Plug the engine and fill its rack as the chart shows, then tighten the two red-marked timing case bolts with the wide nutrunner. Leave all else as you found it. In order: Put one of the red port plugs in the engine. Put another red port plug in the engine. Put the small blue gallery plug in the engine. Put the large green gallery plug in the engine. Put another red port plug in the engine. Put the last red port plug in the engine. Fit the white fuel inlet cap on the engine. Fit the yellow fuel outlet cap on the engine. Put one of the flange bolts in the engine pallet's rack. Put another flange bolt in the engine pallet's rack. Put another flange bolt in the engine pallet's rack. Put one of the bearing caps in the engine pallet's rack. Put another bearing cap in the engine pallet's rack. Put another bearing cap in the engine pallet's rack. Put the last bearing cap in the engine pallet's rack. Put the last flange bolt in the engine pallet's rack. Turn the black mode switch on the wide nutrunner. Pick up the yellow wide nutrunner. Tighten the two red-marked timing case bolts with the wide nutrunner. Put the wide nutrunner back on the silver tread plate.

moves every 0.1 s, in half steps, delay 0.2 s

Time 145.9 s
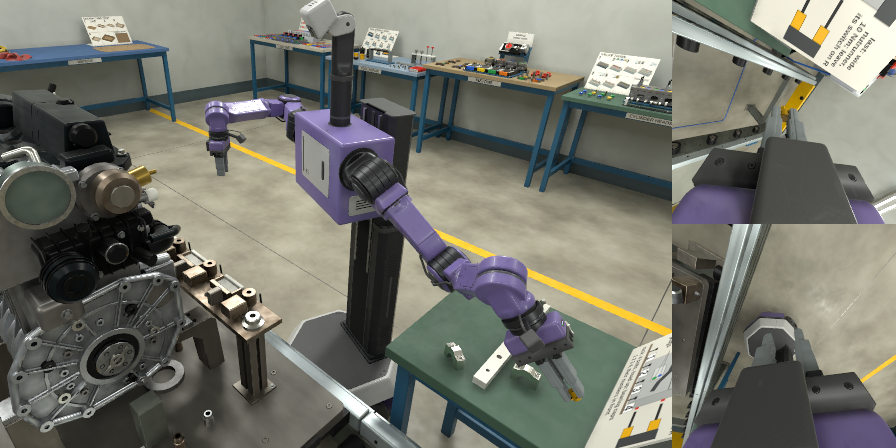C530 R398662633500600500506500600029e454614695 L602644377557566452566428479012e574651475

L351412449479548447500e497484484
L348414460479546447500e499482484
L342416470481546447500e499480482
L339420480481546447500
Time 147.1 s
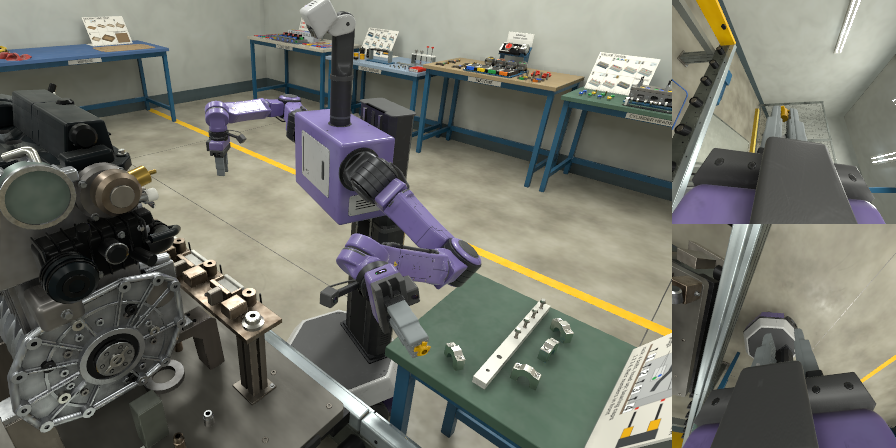C530 R398662633500600500506500600029e454614695 L527605365527498404470405494012e573639465

L337448560484542453500e483470473
L339450568484542453500e479468471
L342452576482540453500e479466471
L346454586482540453500
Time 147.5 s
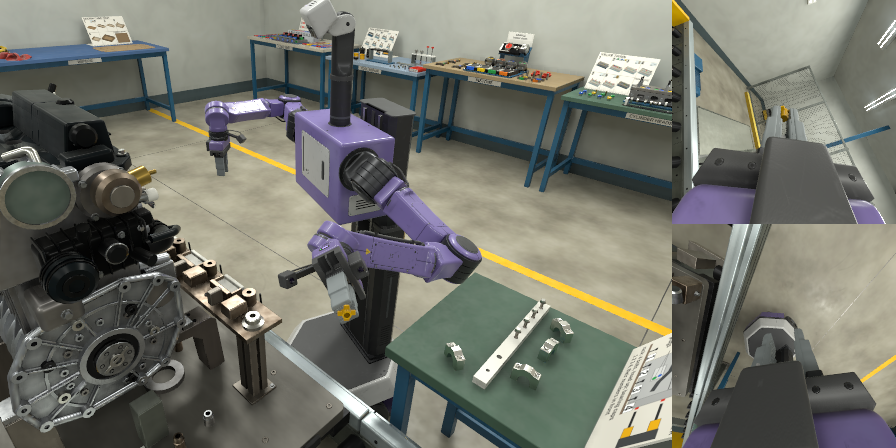C530 R398662633500600500506500600029e454614695 L504598372506486401450414509012e572634461

L348456592482540453500
L353458600484542453500
L357460605484542453500
L362462613484542451500
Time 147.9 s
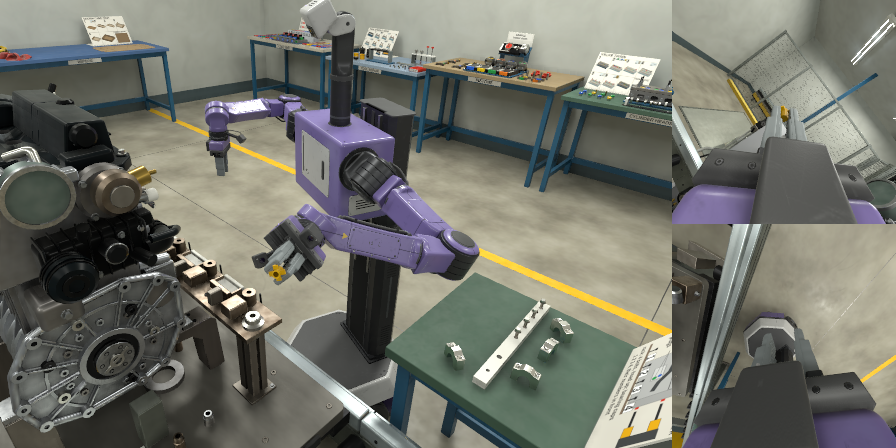C530 R398662633500600500506500600029e454614695 L477590386477478405432434532012e567626455

L368464621482542451500
L374468628482542451500
L381470634482544451500
L389470640481544449500
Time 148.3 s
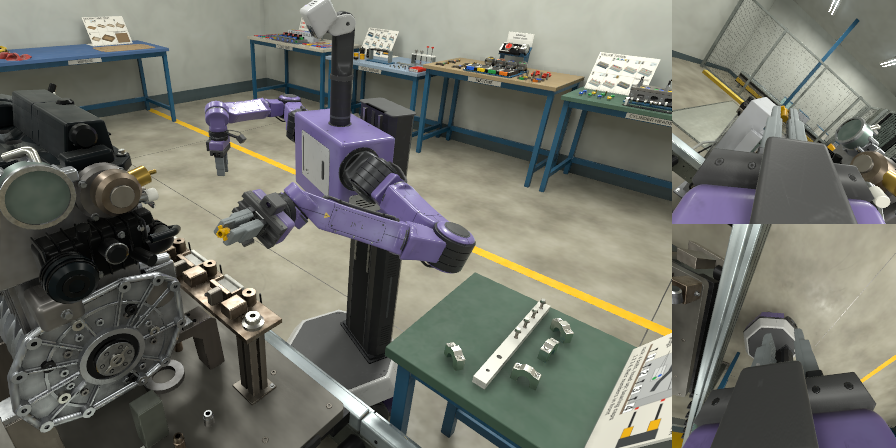C530 R398662633500600500506500600029e454614695 L455584403451479415427456553012e561618451

L397472645481546449500
L413474641482542451500
L428480628484538457500
L447484601488530467500
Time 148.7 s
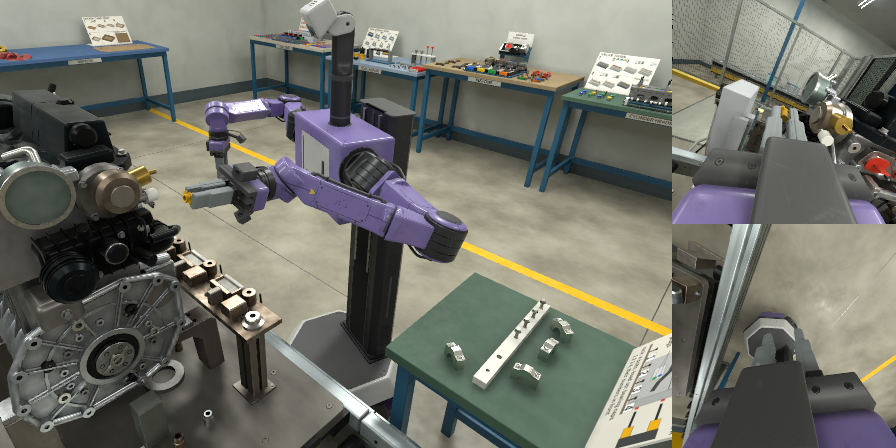C530 R398662633500600500506500600029e454614695 L437580425428488431433482572012e555609447

L464488574491522474500
L478492543
L489496521498508492500
L496498506
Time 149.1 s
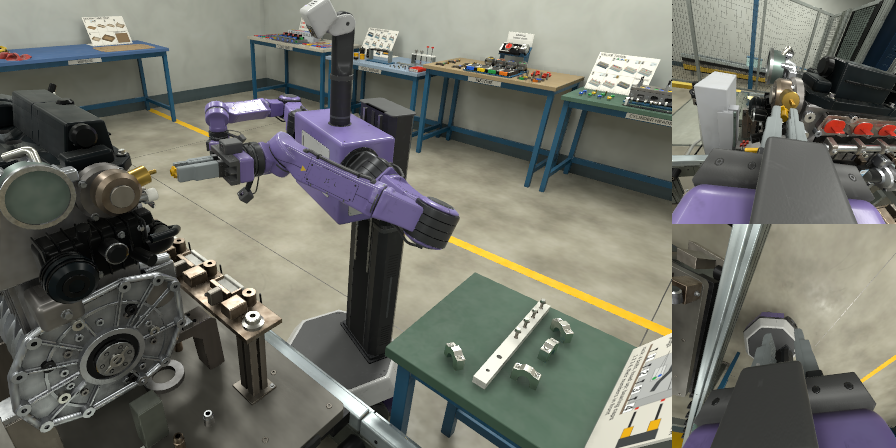C530 R398662633500600500506500600029e454614695 L429578440418498443443497582012e551603446

hold
hold
hold
L494500492
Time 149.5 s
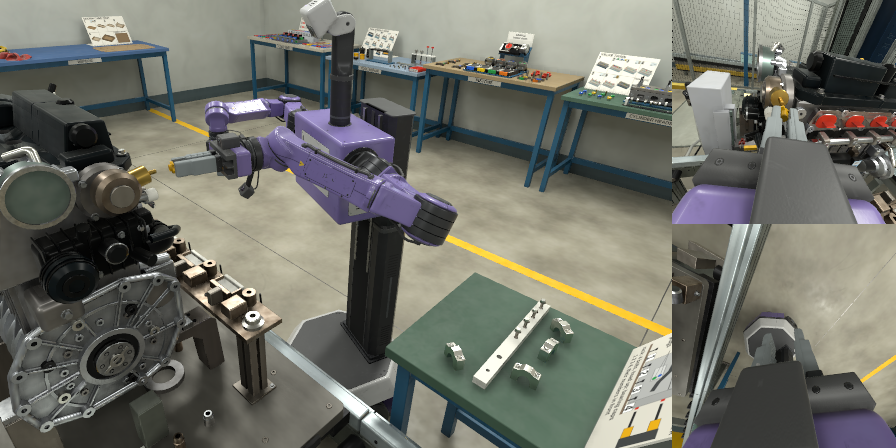C530 R398662633500600500506500600029e454614695 L428577442416500446446500584012e550602446

L485500483
L477500475
L475500473
L477500479
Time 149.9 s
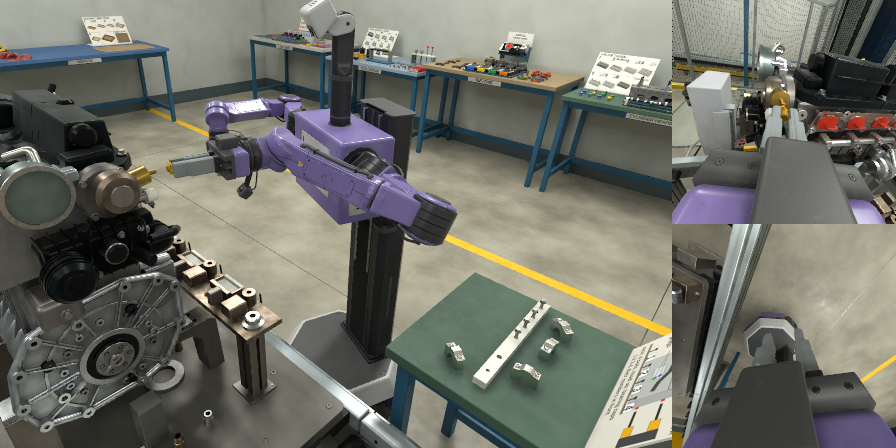C530 R398662633500600500506500600029e454614695 L426577440416500446446500584012e549601446

L483500487
L488500497
L490500501
L488500503500498500500
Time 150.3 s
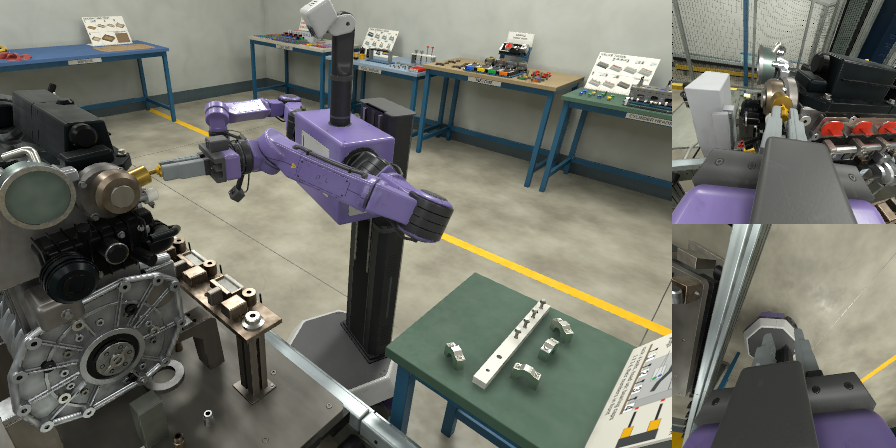C530 R398662633500600500506500600029e454614695 L423577438416500446446500584012e547599446

L486500503500494500500
L486500503498488500500
L486498503498480500500
L492498502498472502500
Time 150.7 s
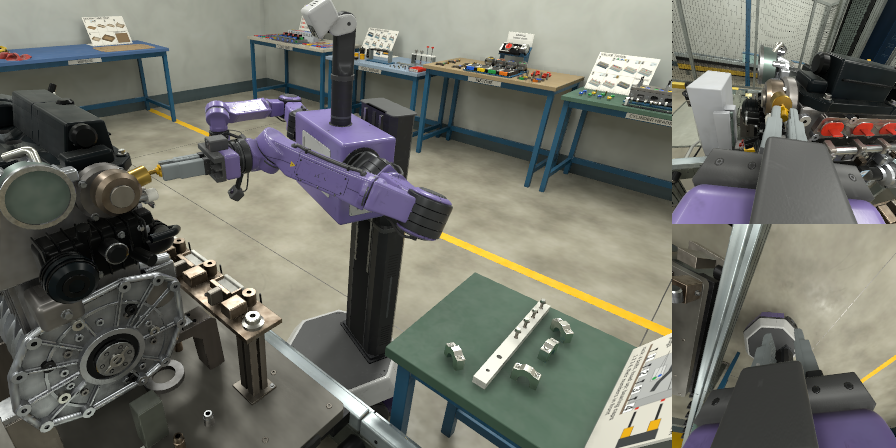C530 R398661633500600500505500600029e454614695 L423577438418501443443500582012e545597446

L494498504500470502500
L496498502500474500500
L498498502500480500500
hold
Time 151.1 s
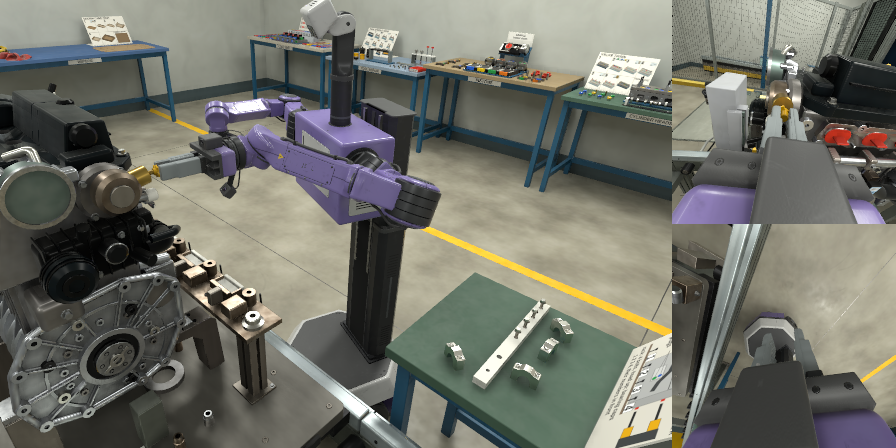C530 R398662633500600500506500600029e454614695 L422577438428500430430500572012e538590446

L500500500
L500500500500498500500
hold
hold
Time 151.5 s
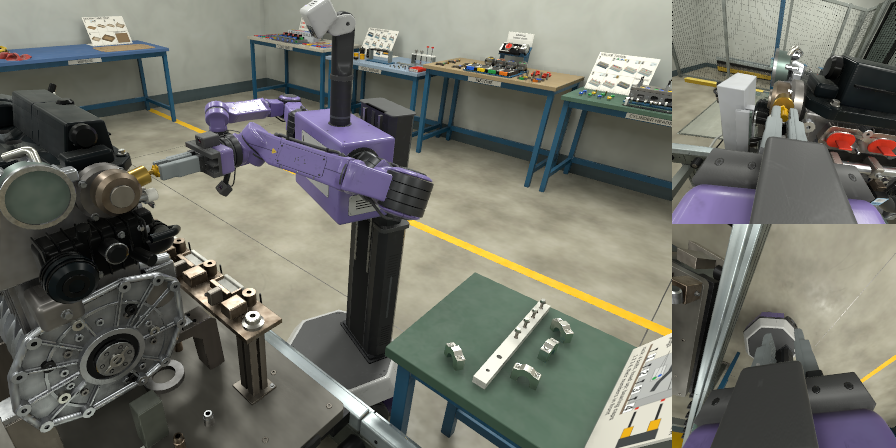C530 R398662633500600500506500600029e454614695 L422577438431500427427500569012e536588447

hold
L496498494
L492498490
L487500485
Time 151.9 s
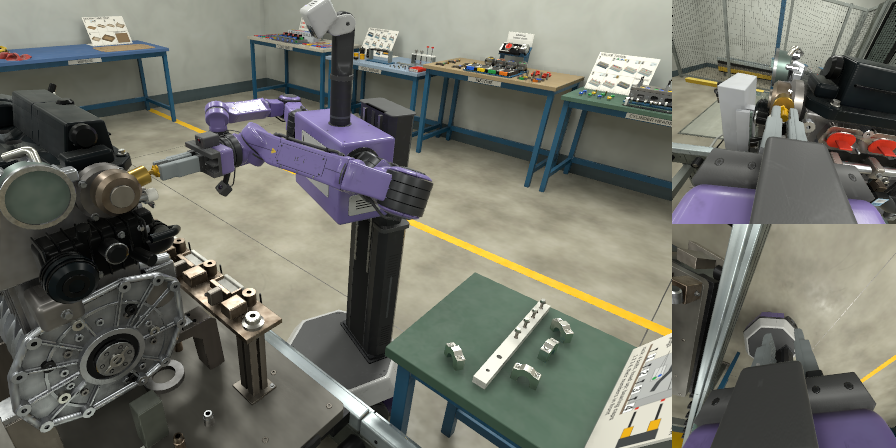C530 R398662633500600500506500600029e454614695 L422577438432500427427500568012e536588447

L487500485
L489500489
L496500494500500500510
L496500494500500500507
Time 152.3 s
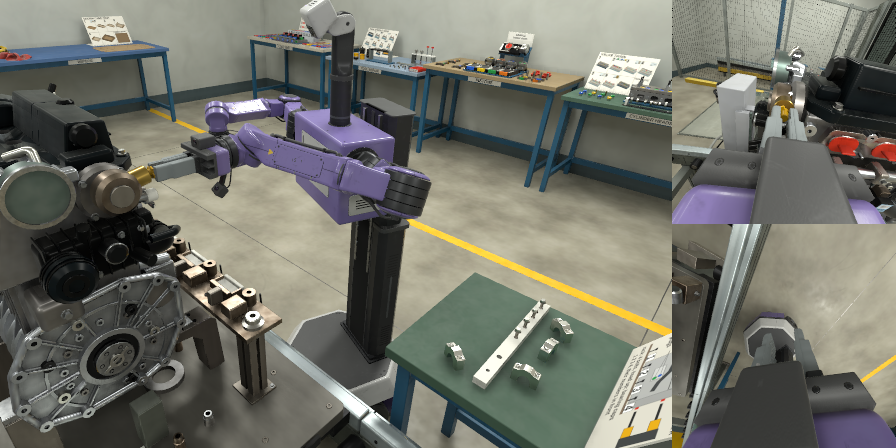C530 R398662633500600500506500600029e454614695 L420577436432500427427500568012e535588447

L498502498
L504502504
L513502513
L531504524502498500500
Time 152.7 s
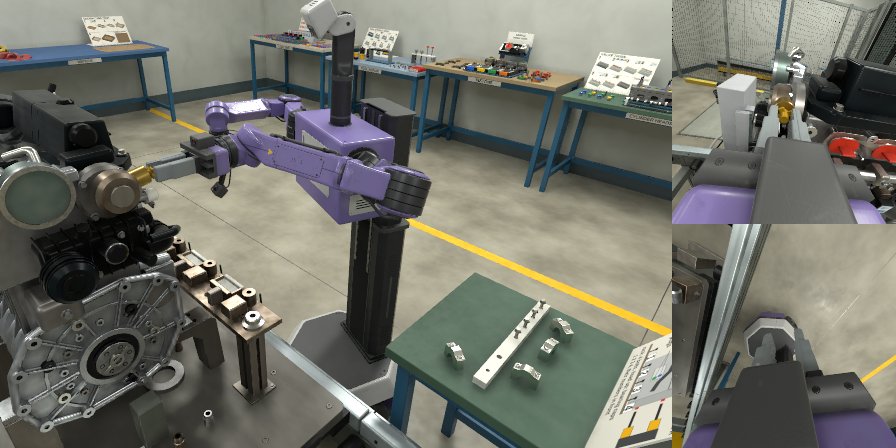C530 R398662633500600500506500600029e454614695 L420577436432500427427500568019e535588447

L547508526506494502500
L562524503518484503500
L571542468530474506500
L579566430544464508500
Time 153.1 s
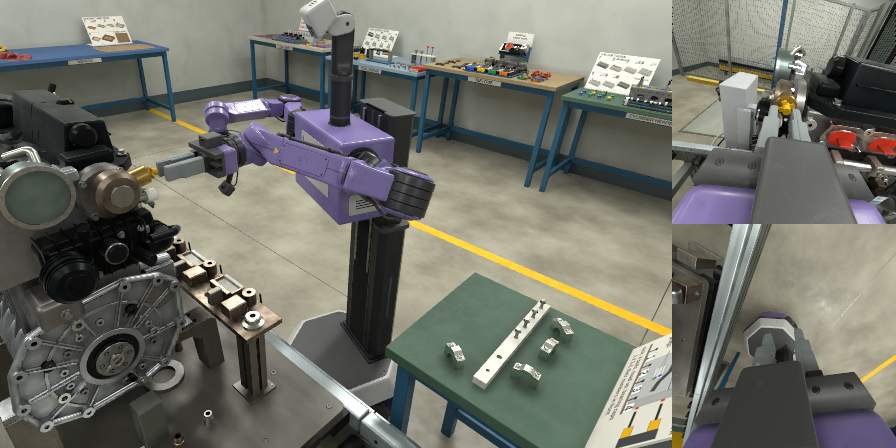C530 R398662633500600500506500600029e454614695 L426578439434502425425497566019e538589447

L585582406555456509500
L593596397561450511500
L597602401563448511500
L598606413561448511500
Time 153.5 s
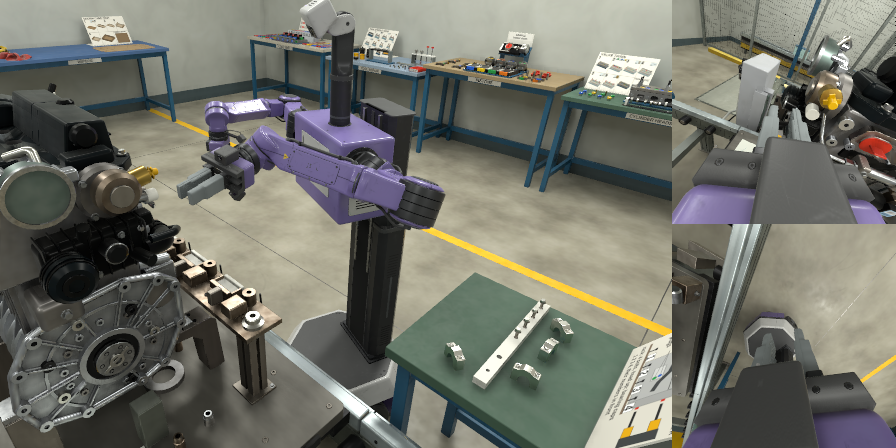C530 R398662633500600500506500600029e454614695 L438589427450520416414479547019e544594446

L594602427559450511500
L579588444549458510500
L560568463536468506500
L537540478522482503500
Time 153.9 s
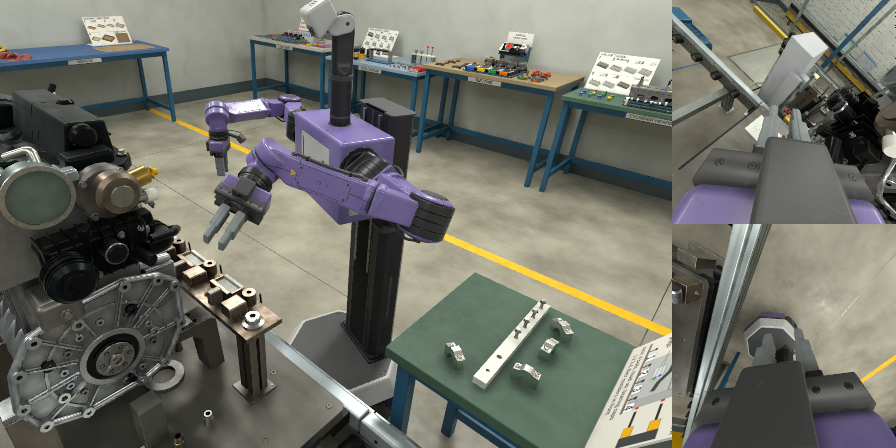C530 R398662633500600500506500600029e454614695 L453605415470544415408463514019e549602446

L520520491
hold
L502502500502498500500
hold
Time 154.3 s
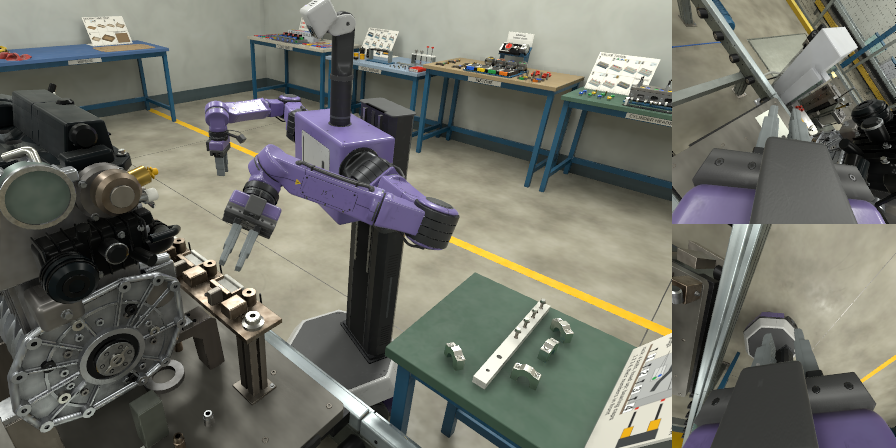C530 R398662633500600500506500600029e454614695 L458610412476551418408461503019e551604446

hold
hold
L500500500 B499500506
B497500517
B494500531
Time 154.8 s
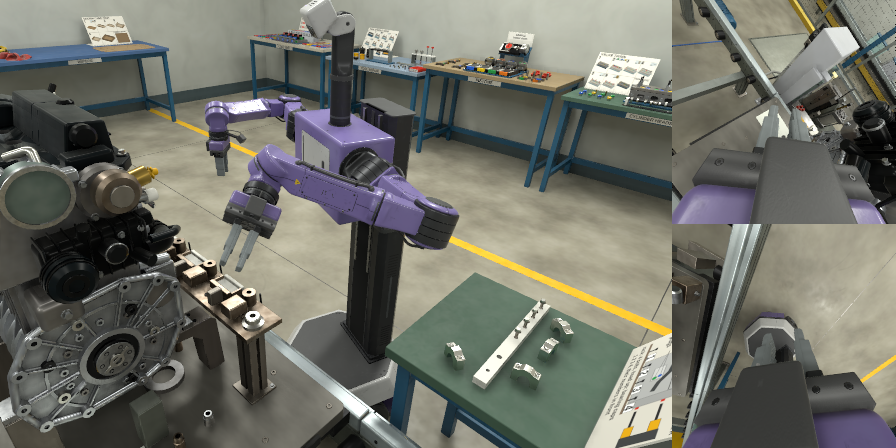C530 R398662633500600500506500600029e454614695 L458610412476552418408461502019e551604446

R502498498 L504500498 B492500543
L506500498 B490500554
B488499563
R500500498 L504500500 B486499570
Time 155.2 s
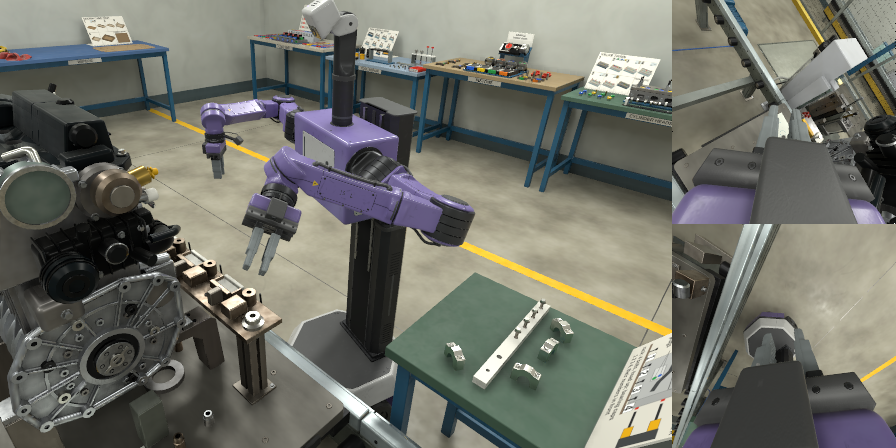C530 R395662623500600500496500600029e443614689 L476610408484552416408461494019e569604453

R500500498 B485499576
B485499579
B485499582
B485499581
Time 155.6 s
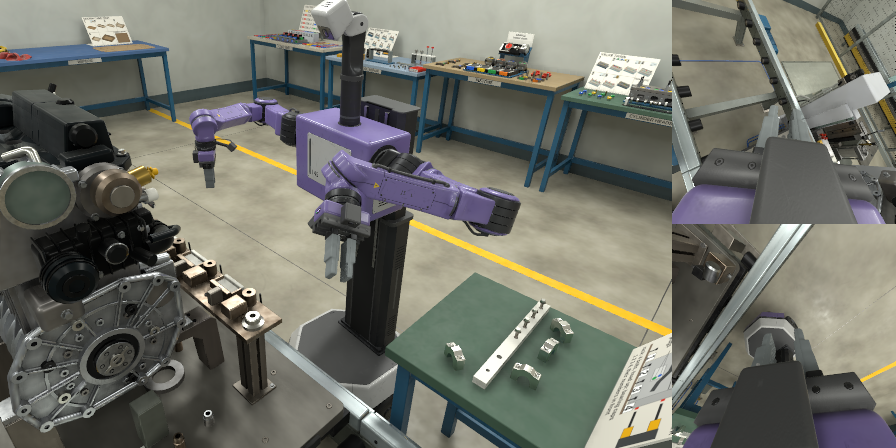C530 R393662600500600500476500597029e426614674 L517610407502552414411461475019e599604471

B485499579
B486499574
B487499568
B488499559
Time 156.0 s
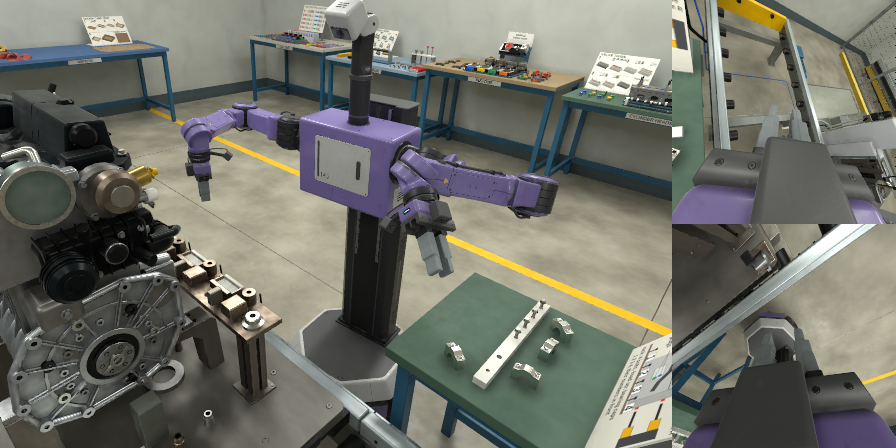C530 R397662575500600500454500589029e412614654 L561610415521552417419461455019e627604496

B490499549
R498500502 B493500537
L496500500 B496500525
L496500498 B498500512
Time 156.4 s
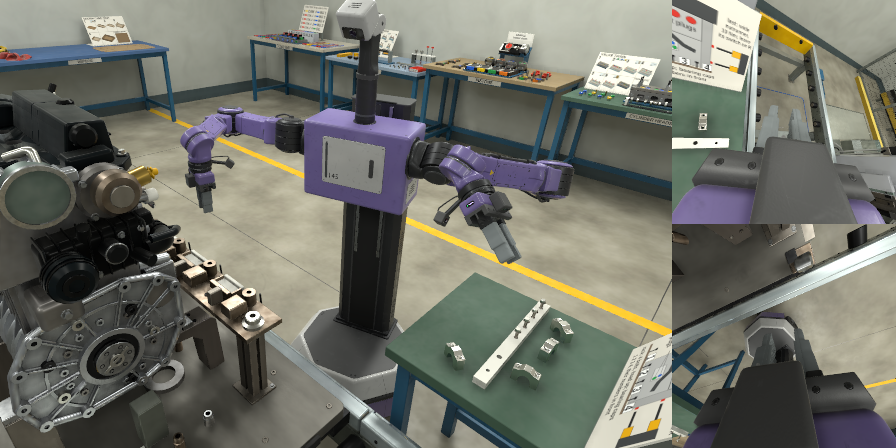C530 R403662558500600500440500580029e405614640 L591610427534552421428461443019e641605515

R498500502 L494500496
hold
R500500502
hold
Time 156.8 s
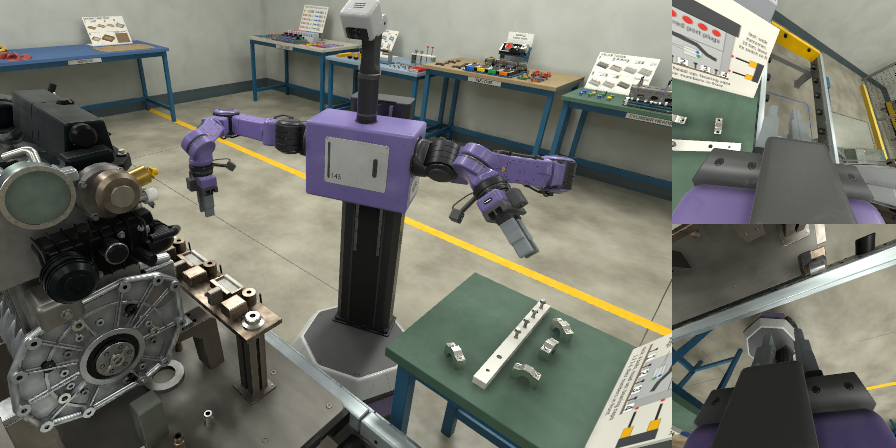C530 R404662555500600500438500578029e405614639 L596610430537552423429461441019e643604518

hold
L506508502504496504500
L514520505508494510500
L529540511515486519500
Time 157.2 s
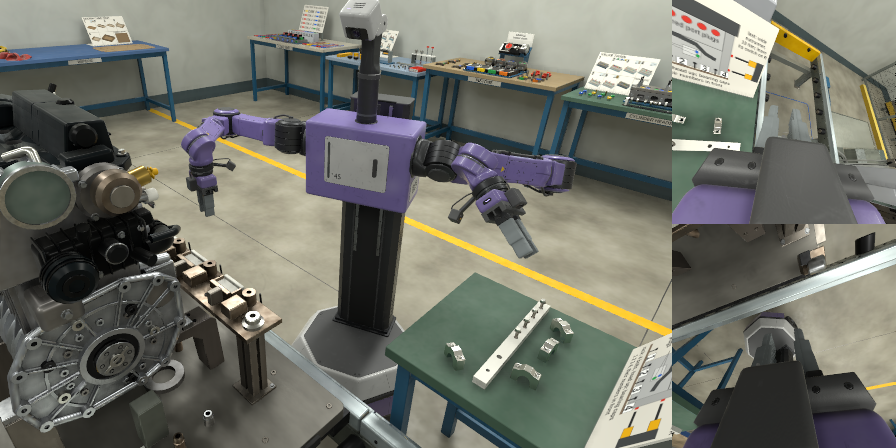C530 R404662555500600500438500578029e405614639 L596610430537552423430461440019e642604517

L543560518521480529500
L555582527530470539500
L562600537534464544500
L564614547538460548500
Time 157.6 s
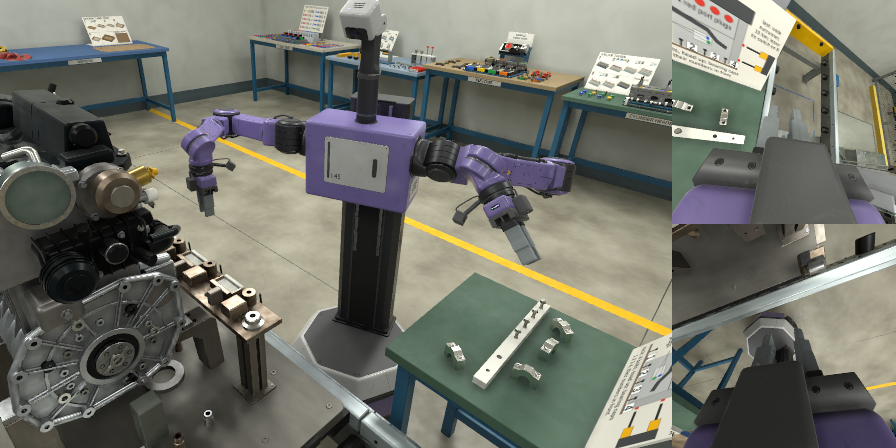C530 R404662555500600500438500578029e405614639 L600617431536562430438460432019e643606519

L561622555538456548516
L557628565538454548500
L552632571538452546500
L546636578538452544500
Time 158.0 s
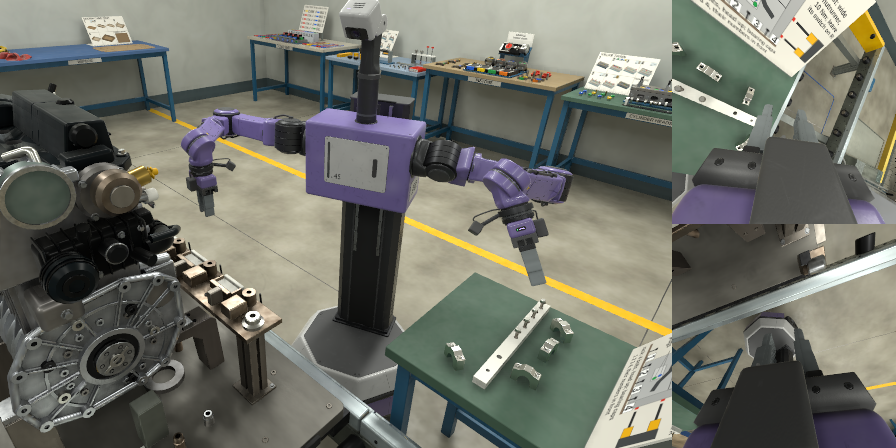C530 R404662555500600500438500578029e405614639 L611637440529584455470463412035e647617525

L542640582536452542500
L536640586536452538500
L532638586534454536500
L526626581532458530500
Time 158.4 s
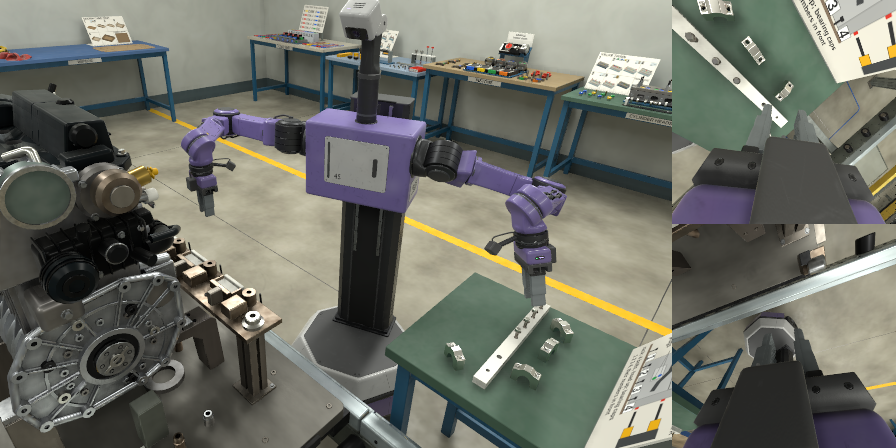C530 R404662555500600500438500578029e405614639 L618658452516596479501478402035e648629535

L522612573527462527500
L515588555521470519500
L510564542515478513500e490536533
L505536524508488508500
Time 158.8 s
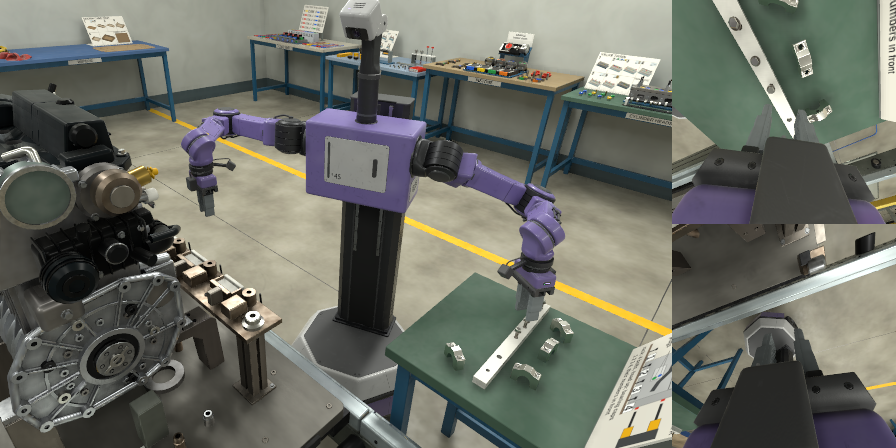C530 R404662555500600500438500578029e405614639 L622677464503600496524495403035e647638544

hold
hold
hold
hold
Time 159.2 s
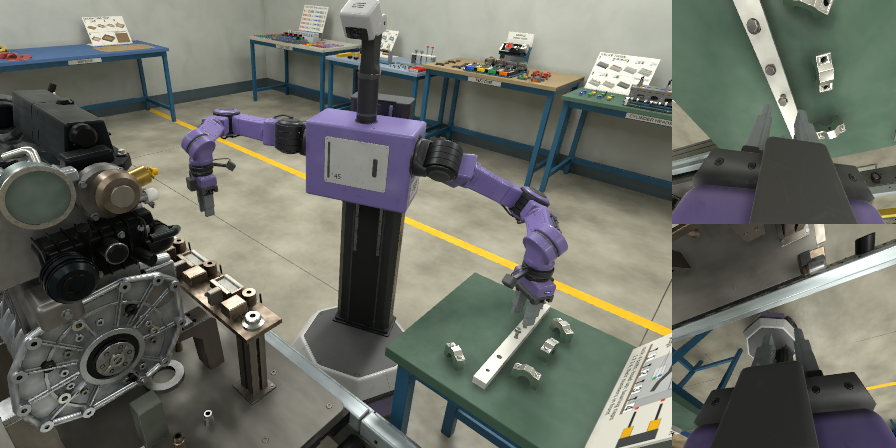C530 R404662555500600500438500578029e405614639 L622681467500600500529500404035e646641546

L500518500
L500536500
L500552500
L500558500
L500550500
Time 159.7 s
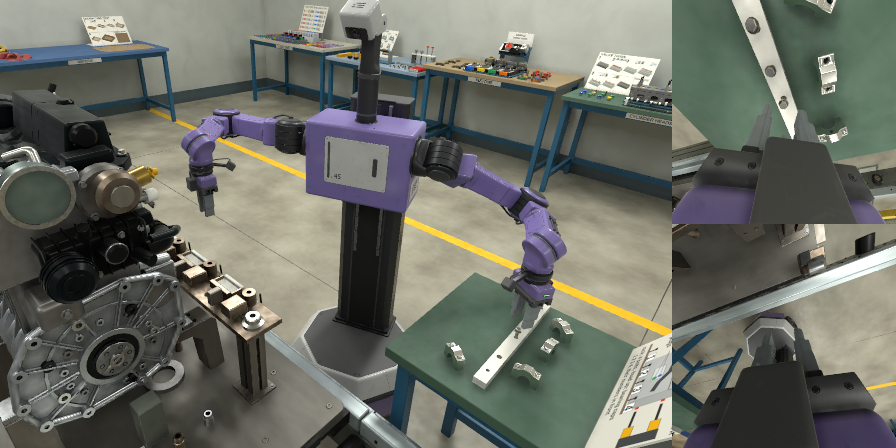C530 R404662555500600500438500578029e405614639 L622686467500600500529500404035e645642547

L500538502
L500522500
hold
L500504500
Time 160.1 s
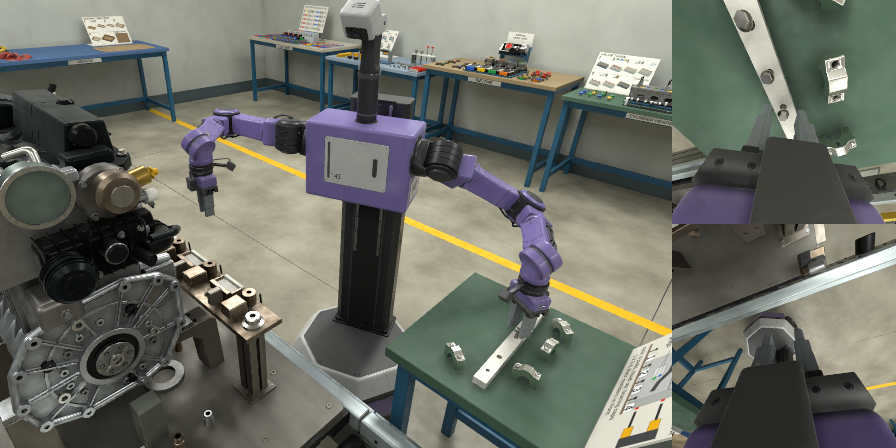C530 R404662555500600500438500578029e405614639 L622693467500600500529500404035e644645548

hold
L500500500500500500466
L500500500
hold
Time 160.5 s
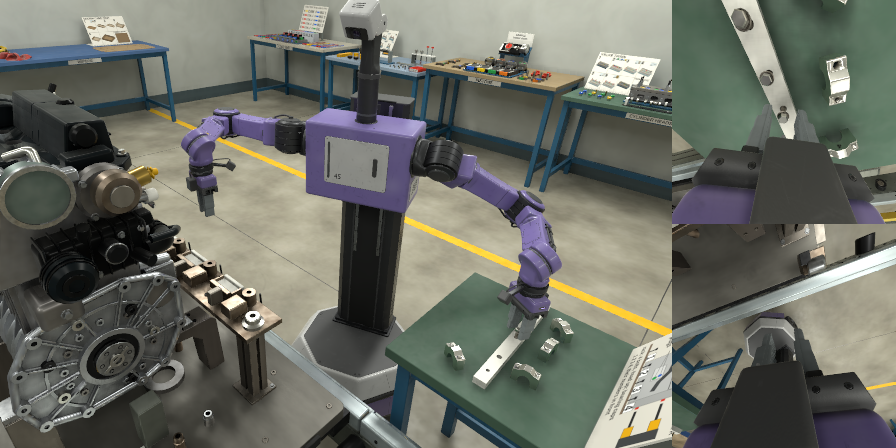C530 R404662555500600500438500578029e405614639 L622693467500600500529500404022e644645548

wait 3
L500488500
L500470500
L500440500e508484492
L500414502
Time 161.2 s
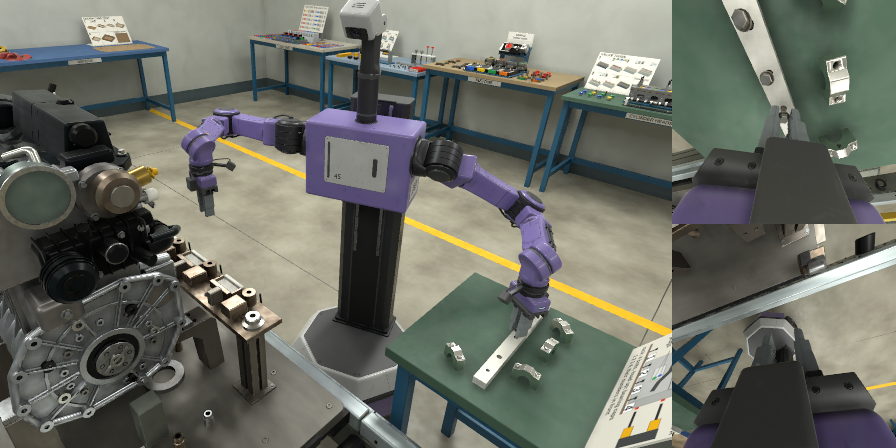C530 R404662555500600500438500578029e405614639 L623692467500600500529500404016e644644548

L502388508500504500500
L507370518500508500500
L509356530502516500500
L512348539502520500500
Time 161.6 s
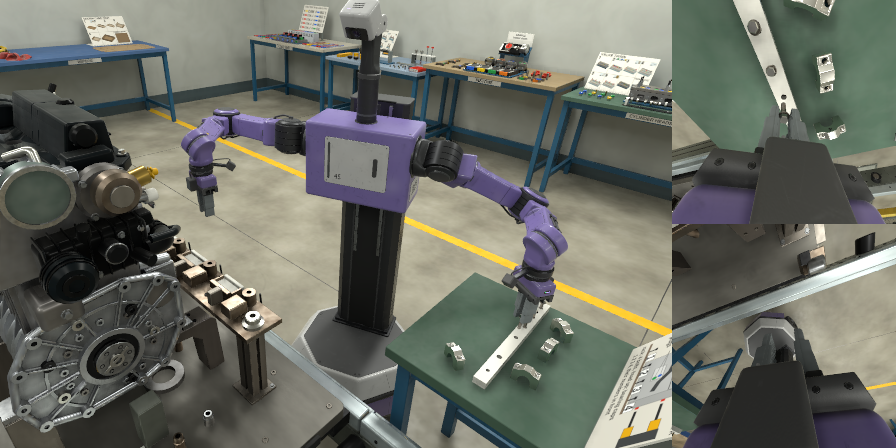C530 R404662555500600500438500578029e405614639 L623679467500600499529499404016e646641547

L514344547502526500500
L515348553502528500500
L515356561502532500500e520412531
L513368567502534500500e516404545
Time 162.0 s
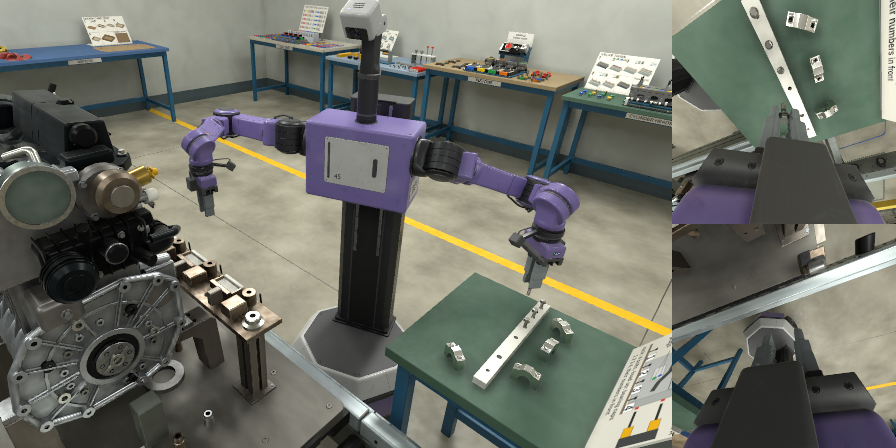C530 R404662555500600500438500578029e405614639 L626653474500600499516499401016e650629549

L512386576502540500500e511404564
Re500498502 L510408582502542500500e502412578
Re500498502 L508436578502540500500e496430580
L507460566502534500500e492450571
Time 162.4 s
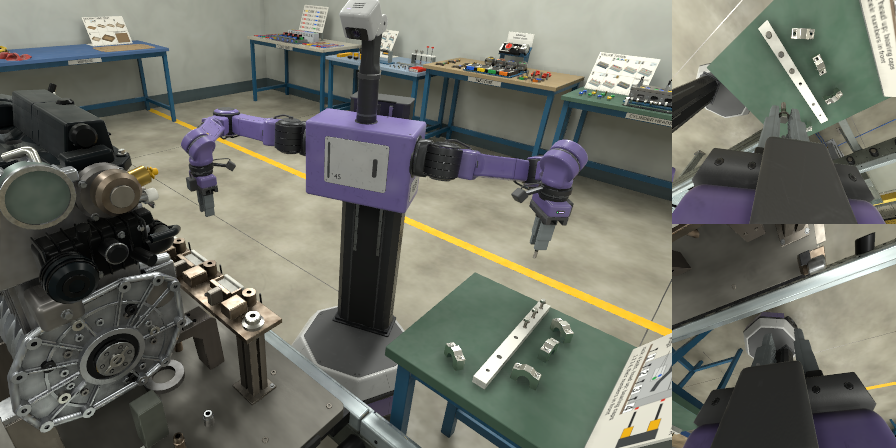C530 R404662555500600500438500578029e405614639 L627636484500600499500499400016e652618555

L504480542502522500500e493466550
L503492522e495484528
Le497488510
hold
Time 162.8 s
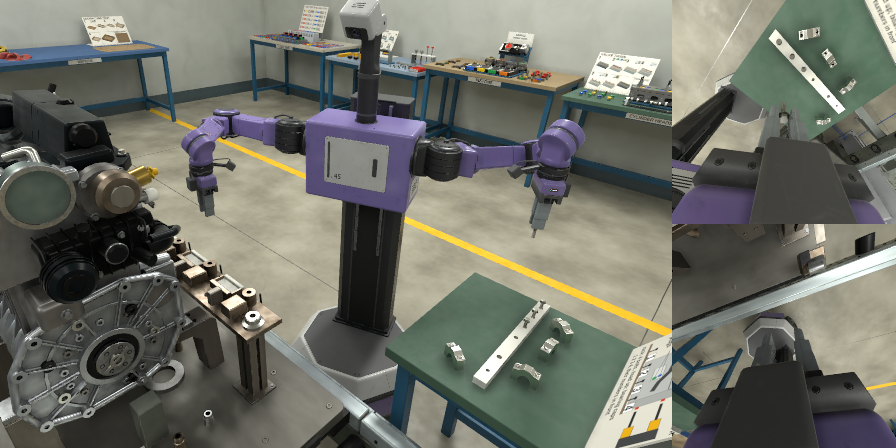C530 R404662555500600500438500578029e405614639 L628629494500600500483500402016e651609566

hold
hold
hold
hold
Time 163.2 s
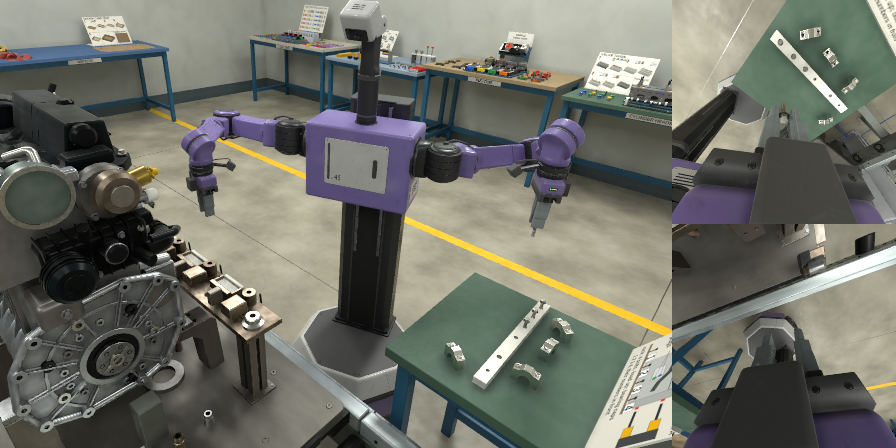C530 R404662555500600500438500578029e405615639 L628629494500600500482500402016e651608567

hold
hold
L502500502
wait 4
B500500498
B501500493
B502500484
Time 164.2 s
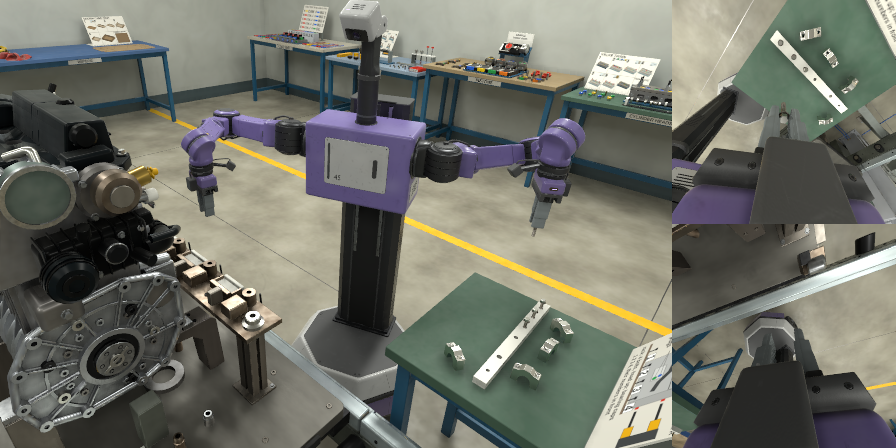C530 R404662555500600500438500578029e405615639 L629629494500600500482500402016e651608568

B504500475
R498500500 L498500498 B505500466
R498500502 B506500458
L498500498500502500500 B507500451
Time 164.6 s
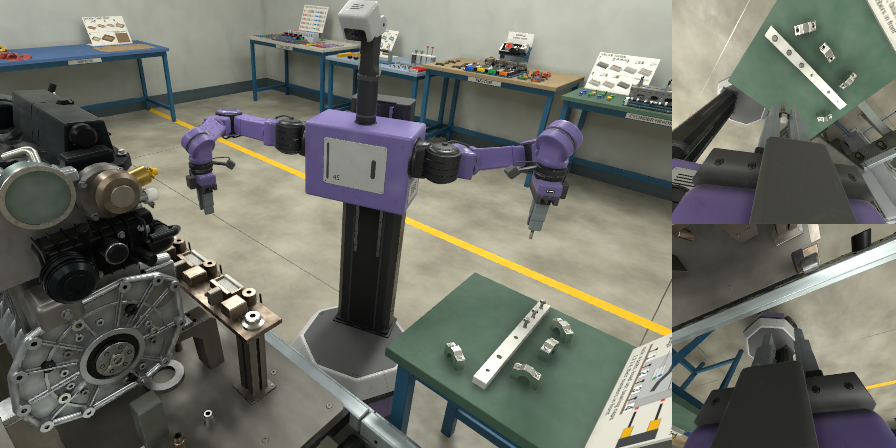C530 R402662560500600500442500581029e407615645 L623629489500600500477500403016e649608559

L498498498 B509500444
B510499437
B510499431
B511499426
